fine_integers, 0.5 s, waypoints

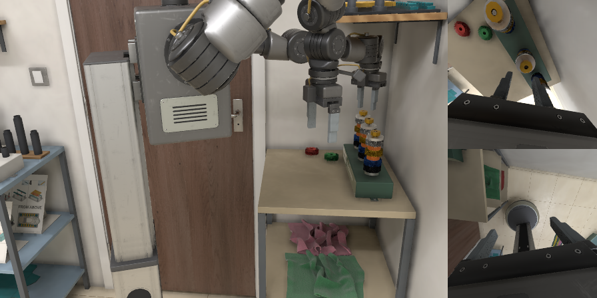R 371 -89 344, 1 0 -100, 0 -100 0, 110. L 726 310 275, 1 0 -100, 44 -90 1, 41. Base. Camera -52 -998 670, 18 92 -35, 98 -20 -4
37126,-8851,34399,31414,-5,84,11000,72587,31018,27532,30538,7156,97,4147,0,0,0

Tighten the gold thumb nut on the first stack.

37662,-8853,34193,31412,-7,-5,11000,73072,31018,27141,30553,7146,8,4147,868,0,-5
